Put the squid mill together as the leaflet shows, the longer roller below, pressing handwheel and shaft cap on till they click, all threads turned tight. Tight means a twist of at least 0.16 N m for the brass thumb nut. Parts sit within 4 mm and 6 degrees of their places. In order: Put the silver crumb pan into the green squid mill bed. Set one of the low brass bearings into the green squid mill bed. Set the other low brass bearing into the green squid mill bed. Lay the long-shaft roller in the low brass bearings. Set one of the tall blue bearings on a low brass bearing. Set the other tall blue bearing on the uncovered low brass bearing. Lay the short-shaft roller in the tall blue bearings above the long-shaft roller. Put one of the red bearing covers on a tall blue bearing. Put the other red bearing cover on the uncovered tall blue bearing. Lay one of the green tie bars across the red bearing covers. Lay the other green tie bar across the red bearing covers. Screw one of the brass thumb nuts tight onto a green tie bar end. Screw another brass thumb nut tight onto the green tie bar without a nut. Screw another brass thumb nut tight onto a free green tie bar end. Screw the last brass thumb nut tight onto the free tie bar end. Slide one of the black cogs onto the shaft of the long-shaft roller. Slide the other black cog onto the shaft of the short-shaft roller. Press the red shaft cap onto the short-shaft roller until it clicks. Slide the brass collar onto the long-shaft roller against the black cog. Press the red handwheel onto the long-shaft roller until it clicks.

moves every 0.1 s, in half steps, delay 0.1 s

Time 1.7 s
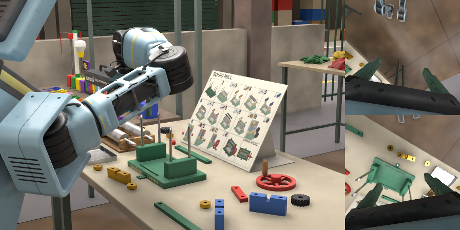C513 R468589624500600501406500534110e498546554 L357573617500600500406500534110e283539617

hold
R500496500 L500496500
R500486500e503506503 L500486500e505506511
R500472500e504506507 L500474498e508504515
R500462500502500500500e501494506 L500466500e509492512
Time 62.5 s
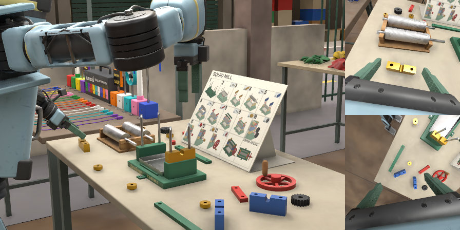C513 R510562552500600500529500596110e483522482 L414623701567568529539501408108e322541716

L504494501485500532500
L504492501487500532500
L504492499489500530500
L504496499491500523500
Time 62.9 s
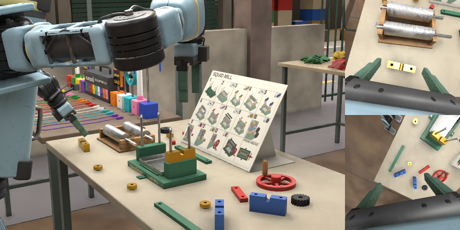C513 R510562552500600500529500596110e483522482 L415621701549584521538501408108e326539717

L502498500493500514500
hold
L500498500499498502500
hold
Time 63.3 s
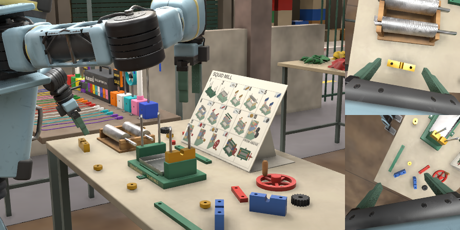C513 R510562552500600500529500596110e483522482 L416621701539590517538501408108e329539718

L500500500500500500500
L500504500
L500516500
L500532500
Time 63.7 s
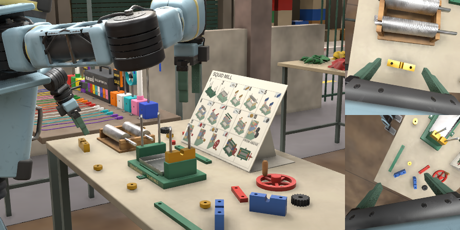C513 R510562552500600500529500596110e483522482 L416621701539591517539501408108e329539718

L498548500500502498500
L498556500
L500550500
L500538500
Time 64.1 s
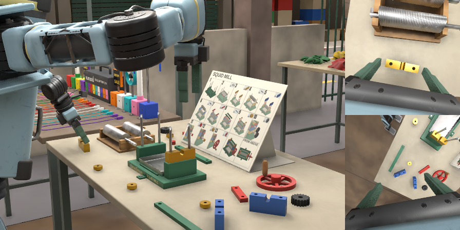C513 R510562552500600500529500596110e483522482 L416630701539591516538500407108e332543718

L500522498
hold
L498500500
L499498502500500500460
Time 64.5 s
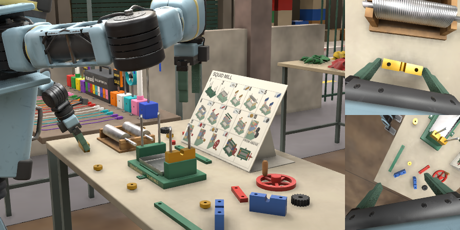C513 R510562552500600500529500596110e483522482 L416636701540590516538500407108e334546718

L500500500500500500460
L500500500500500500460
L500500500
hold
